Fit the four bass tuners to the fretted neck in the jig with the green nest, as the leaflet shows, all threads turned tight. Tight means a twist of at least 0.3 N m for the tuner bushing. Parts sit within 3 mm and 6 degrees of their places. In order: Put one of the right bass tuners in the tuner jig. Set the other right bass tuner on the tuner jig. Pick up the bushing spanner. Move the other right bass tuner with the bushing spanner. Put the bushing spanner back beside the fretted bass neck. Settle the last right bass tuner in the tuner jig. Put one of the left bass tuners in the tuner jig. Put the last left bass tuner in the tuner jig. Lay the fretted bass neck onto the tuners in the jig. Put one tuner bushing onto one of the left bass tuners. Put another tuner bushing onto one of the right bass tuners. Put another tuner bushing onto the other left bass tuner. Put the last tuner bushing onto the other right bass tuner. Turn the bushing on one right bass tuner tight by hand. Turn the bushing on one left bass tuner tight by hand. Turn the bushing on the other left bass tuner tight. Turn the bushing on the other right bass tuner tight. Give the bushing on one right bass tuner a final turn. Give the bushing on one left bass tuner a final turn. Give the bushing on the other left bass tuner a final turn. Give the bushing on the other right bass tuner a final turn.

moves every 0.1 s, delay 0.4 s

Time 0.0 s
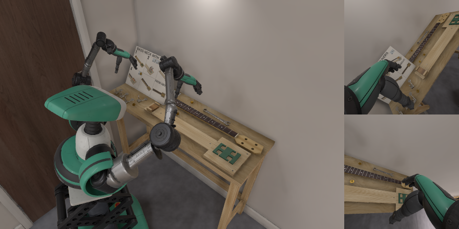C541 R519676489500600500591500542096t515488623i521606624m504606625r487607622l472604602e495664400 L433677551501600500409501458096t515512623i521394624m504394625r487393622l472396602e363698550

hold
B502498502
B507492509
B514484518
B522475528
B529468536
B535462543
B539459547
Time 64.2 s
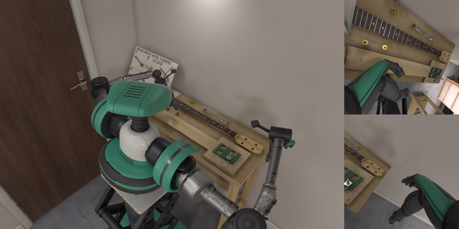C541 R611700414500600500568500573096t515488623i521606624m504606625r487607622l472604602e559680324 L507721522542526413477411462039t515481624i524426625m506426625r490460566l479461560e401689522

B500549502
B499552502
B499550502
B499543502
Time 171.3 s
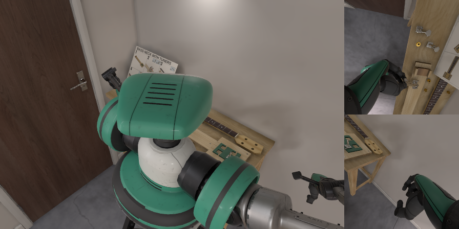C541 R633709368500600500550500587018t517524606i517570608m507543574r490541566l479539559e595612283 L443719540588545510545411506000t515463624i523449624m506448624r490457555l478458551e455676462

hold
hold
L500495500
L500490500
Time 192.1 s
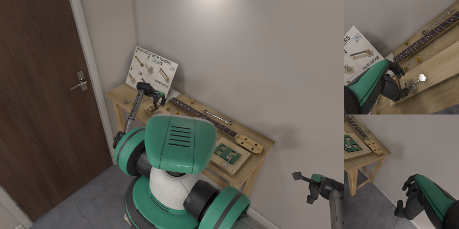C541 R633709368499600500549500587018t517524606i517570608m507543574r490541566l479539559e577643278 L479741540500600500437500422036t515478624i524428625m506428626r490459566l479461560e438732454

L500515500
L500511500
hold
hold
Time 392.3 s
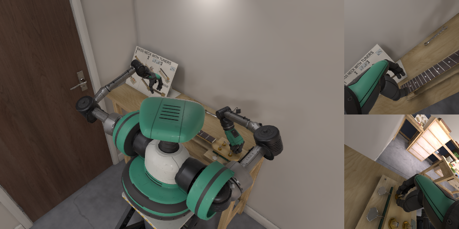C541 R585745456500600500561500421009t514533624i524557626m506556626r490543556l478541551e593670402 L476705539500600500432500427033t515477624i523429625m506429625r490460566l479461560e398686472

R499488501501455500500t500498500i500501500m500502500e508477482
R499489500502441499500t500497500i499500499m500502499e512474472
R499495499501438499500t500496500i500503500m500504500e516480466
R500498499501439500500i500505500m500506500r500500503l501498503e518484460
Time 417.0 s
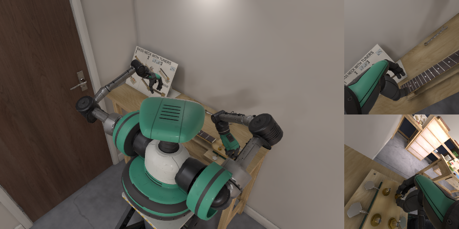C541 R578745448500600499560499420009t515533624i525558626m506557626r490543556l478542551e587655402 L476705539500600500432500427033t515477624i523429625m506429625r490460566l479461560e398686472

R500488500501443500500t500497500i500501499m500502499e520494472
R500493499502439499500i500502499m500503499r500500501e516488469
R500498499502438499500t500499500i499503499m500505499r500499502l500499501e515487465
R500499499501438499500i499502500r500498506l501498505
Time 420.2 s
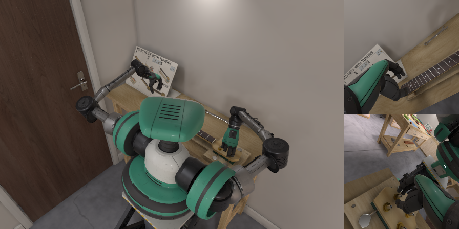C541 R577744449498600500489500401018t515530624i524563625m506564625r490540566l478539559e599678396 L476705539500600500432500427033t515477624i523429625m506429625r490460566l479461560e398686472

hold
hold
Rt500501500i500499500m500498500
Rt500504500i500496500m500495500
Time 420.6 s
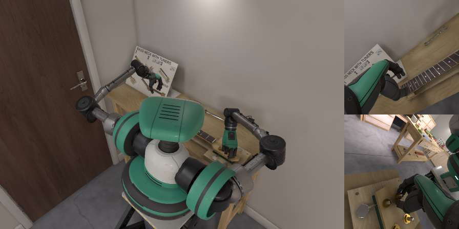C541 R578745449499600500493500400018t515530624i524563625m506564625r490540566l478539559e598679397 L476705539500600500432500427033t515477624i523429625m506429625r490460566l479461560e398686472

hold
Rt500499500i500495500m500495500
Ri499495500m500495500
Ri499494500m499500500
Rt500501500i499498499m500499499
Rt501506499i499497498m500497498
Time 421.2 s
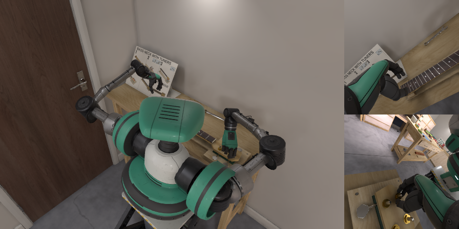C541 R578745448499600500493500400014t515530624i524560626m506558626r490540566l478539559e598679397 L476705539500600500432500427033t515477624i523429625m506429625r490460566l479461560e398686472

Rt501512497i499495497m500495497r500500497l501501498
Rt502514496i499492497m500493497
R501501501500503500500t501513496l501501497
R502501501500522500500r500500497l500500498
R502501501500544500500i498493498l500500498e510506485
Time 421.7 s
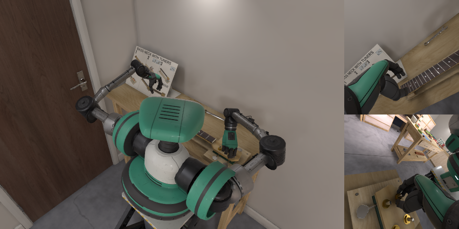C541 R578745448499600500493500400012t515531624i524559625m506558625r490540565l479539559e598679397 L476705539500600500432500427033t515477624i523429625m506429625r490460566l479461560e398686472

R502501500500558500500m499492497r500500497l500500498
R502501500500562500500e519503467
R502501500500563500500t505511497m499492497r500500497l500501498
R502501500500563499500e520499453
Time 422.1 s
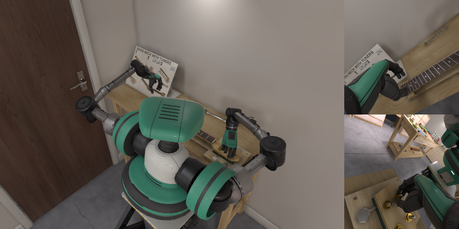C541 R578746449499600500466499406010t513533623i524558625m507558625r490540561l479540556e600680395 L476705539500600500432500427033t515477624i523429625m506429625r490460566l479461560e398686472

R502501499500563500500
R503501499500563500500t505512497r500501498l500501498e514494445
R503501498500563501500
R502501498500562500500e505487448
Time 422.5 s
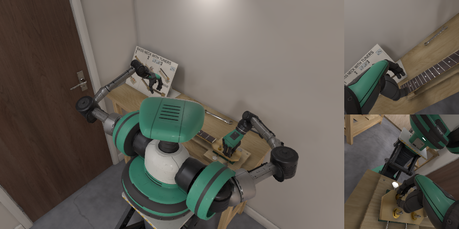C541 R578746449500600500407500464010t513533623i524558625m506558625r491540559l479541553e608682381 L476705539500600500432500427033t515477624i523429625m506429625r490460566l479461560e398686472

R502501498500556501500t506511497m499491496r499501499
R501500498500550501500
R500500498500545501500e497479478
R500500498500541501500i499492498r500502499
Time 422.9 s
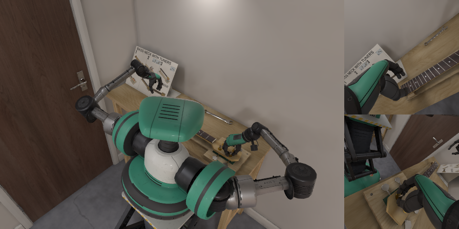C541 R578746448500600500412500547010t513533624i524559625m506559626r491541557l478542552e612679360 L476705539500600500432500427033t515477624i523429625m506429625r490460566l479461560e398686472

R499500498500537500500e497485493
R499501497500536500500e500503493 Le500502501
R499501497499539500500e503521495 Le499501500
R499501498499545501500e504525503
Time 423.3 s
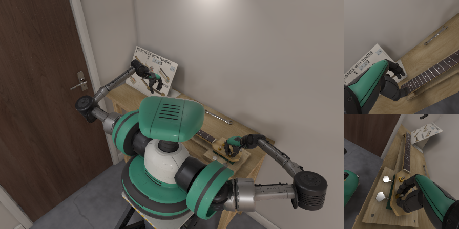C541 R578746448500600500457500590010t514534624i524559625m506559626r490542556l478542551e611671350 L476705539500600500432500427033t515477624i523429625m506429625r490460566l479461560e398685472

R499501498500550501500
R499502498500555500500
R498502499499560500500e499502552
R499502499499563501500
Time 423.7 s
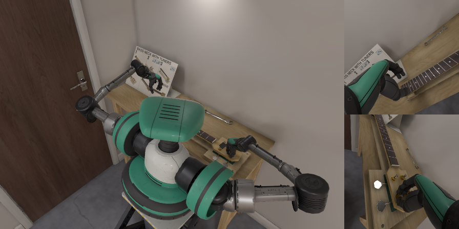C541 R578746448500600499509501600010t514534624i525559626m506559626r490543555l478542551e612676349 L476705539500600500432500427033t515477624i523429625m506429625r490460566l479461560e398686472

R499502499499563501500e489504563
R498502499499562500500e484506561
R498503499498562500500e479490557
R498503499498562501500m500490495e473472552
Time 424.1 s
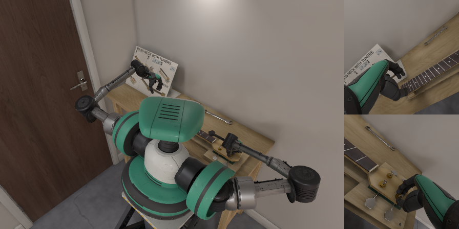C541 R578746448499600500578500563010t515534624i525559626m506559626r490543555l478542551e611678366 L476705539500600500432500427033t515477624i523429625m506429625r490460566l479461560e398685472

R498503499498560501500e469461545
R498503499499552500500e472468534
R498503500499542500500e478479524
R497504500499536501500i498494498m499488494e470467522
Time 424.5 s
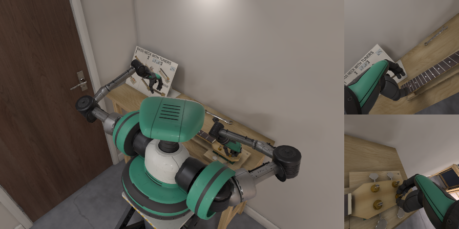C541 R578745449499600500596501473010t515534624i525558626m506559626r490543555l478542551e603674388 L476705539500600500432500427033t515477624i523429625m506429625r490460566l479461560e398685472

R498503500500527501500e466460519
R498503500501515500500
hold
hold
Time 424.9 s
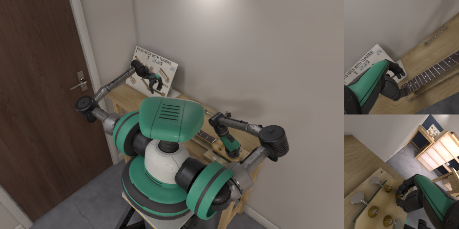C541 R578745448500600499570500429010t515533624i525558625m507559626r490543555l478542551e593662399 L476705539500600500432500427033t515477624i523429625m506429625r490460566l479461560e398686472

Rm499489495
R498501501t502505499i499497499m500495498
R498499501t501500500i500501500m500501500
R499492501t500499500i500501500e497492498
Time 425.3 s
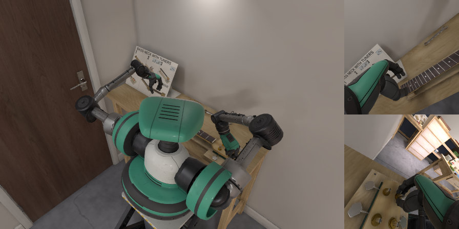C541 R578745448500600500561500420010t515533624i524558625m507559626r490543555l478542551e587655401 L476705539500600500432500427033t515477624i523429625m506429625r490460566l479461560e398685472

R499484500t500498500i500501500m500502500
R500479500t500497500i500501500m500502500
R500480500t500499500i500503500m500504500r500498504l500498502
R501488500i499503500m500502500r500499503l501498503
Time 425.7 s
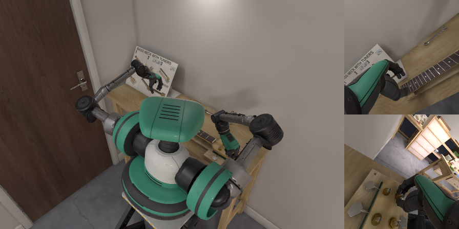C541 R578744449499600500561500420012t515533624i525561626m507560626r490543555l478542551e587654401 L476705539500600500432500427033t515477624i523429625m506429625r490460566l479461560e398685472

R501495500t500500501r500498507l501498506
Rr500499504
hold
Rr500500502l500500502
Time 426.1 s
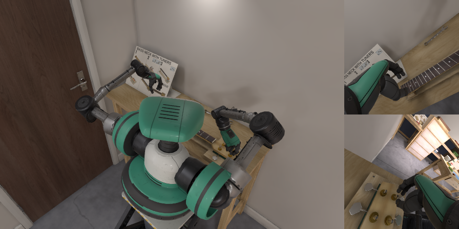C541 R578737449500600500561500420017t515531624i524563626m507563626r490542559l478540554e586650399 L476705539500600500432500427033t515477624i523429625m506429625r490460566l479461560e398685472

Rt500498500i500502500m500499499
Rt500490501i499512502m499491493
Rt500475502i497527502m498481476r500500501
Rt501464499i496536499m499481460r500500502
Rt501466497i493530496m500492460l500500501
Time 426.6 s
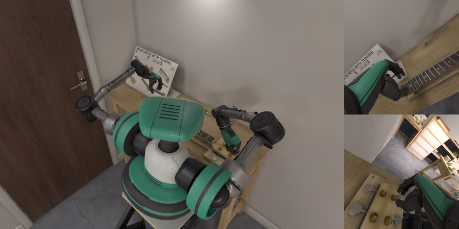C541 R578737449500600500561500420018t515531625i524564626m507563626r490541563l479539558e586650399 L476705539500600500432500427033t515477624i523429625m506429625r490460566l479461560e398685472

Ri496517496m501498476
Ri496506498m501499490
Ri498502499m501499495
hold
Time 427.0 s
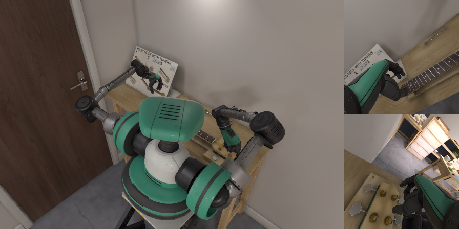C541 R578737449500600500560500420058t515498625i520599626m505543587r490541565l479539559e586650399 L476705539500600500432500427033t515477624i523429625m506429625r490460566l479461560e398685472

R500500500500489500500t500505501i499495501
R500501499500470500500t500511501i500489501
R500501499500454499500t500513501i500485500e511497484
R500500499500448499500t500512499i500486494
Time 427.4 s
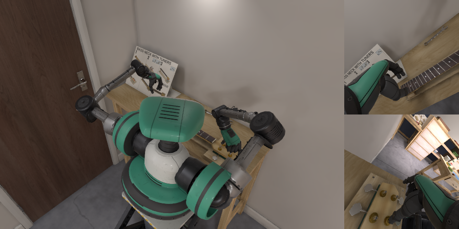C541 R578737449500600500561500420071t515488623i515605624m506543575r490541565l478539559e586650399 L476705539500600500432500427033t515477624i523429625m506429625r490460566l479461560e398685472

R500500500501448500500t500511494i500487487
R500500500501448500500t500512486i501488484e513490470
R500501500501448500500t500511484i501490488
R500501500501448499500t500509487i501490494e516494461
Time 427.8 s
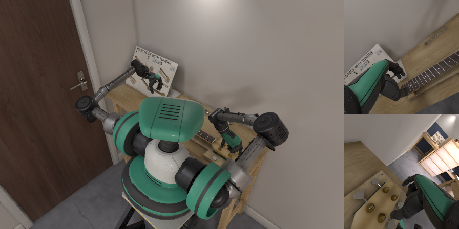C541 R578738449500600499596500471047t516503624i515587622m507543575r490541566l478539559e590649394 L476705539500600500432500427033t515477624i523429625m506429625r490460566l479461560e398686472

R500501499501448500500t501511494i501490499
R500501499501448500500t501510498i500495500e528521448
R501501499501448500500t501505499i501496500e534542442
R502502499501449500500t500501500e528546444
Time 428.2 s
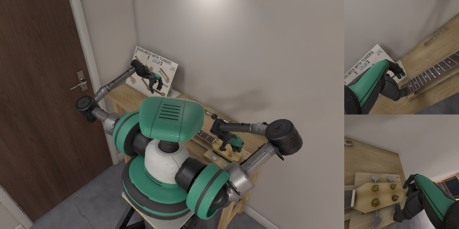C541 R578738449500600499591500542027t516517607i516573607m507543575r490541566l478539559e596646380 L476705539500600500432500427033t515477624i523429625m506429625r490460566l479461560e398685472

R503501499501451500500e516536453
R502501500501454500500t500502500
R502501501501457501500t500500499i500498500m500500499
R501501501501460501500t500503499i500496499m500500498r500500499l501500499
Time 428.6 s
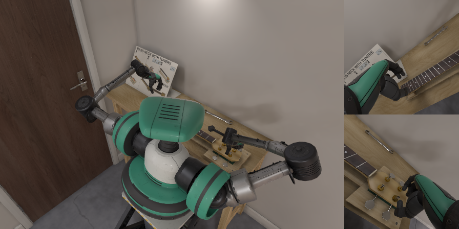C541 R578739449501600499540501592017t517523606i518568608m507543575r490541566l478539559e607657359 L476705539500600500432500427033t515477624i523429625m506429625r490460566l479461560e398685472

R502501501501463501500t500501500i500499500m500501500r500499501l501500500e505520492
R503501501500463501500i499502500e508535497 Le500499500
R503502500500460500500t500501501m500500501l500500501e508543504
R502502500500456500500e506537513
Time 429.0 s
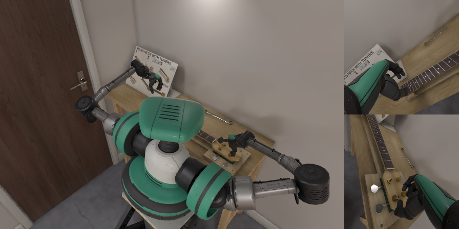C541 R578739449501600500482501598014t517525606i518565607m507543573r490541565l479539559e609663350 L476705539500600500432500427033t515477624i523429625m506429625r490460566l479461560e398686472

R501502500500452500500
R500501501500449500500
R500501501500448500500
R500502501500448500500e495506546
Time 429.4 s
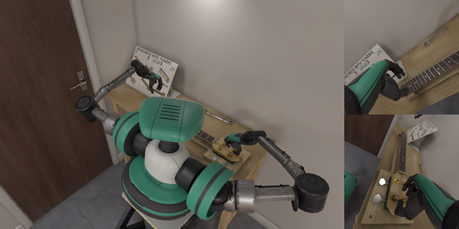C541 R578740449501600500438501578014t517526607i517568607m507544574r490540566l479539560e612677351 L476705539500600500432500427033t515477624i523429625m506429625r490460566l479461560e398685472

R500502500499450500500
R500502500499453500500
R500502500499467499500
R500501500500483499500
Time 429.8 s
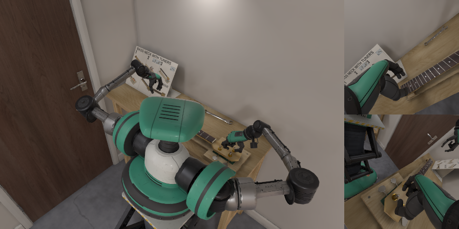C541 R578740449500600501400500509014t517526607i517568607m507543574r490540566l479539560e612683366 L476705539500600500432500427033t515477624i523429625m506429625r490460566l479461560e398685472

R501500500500494499500
hold
hold
R500500500
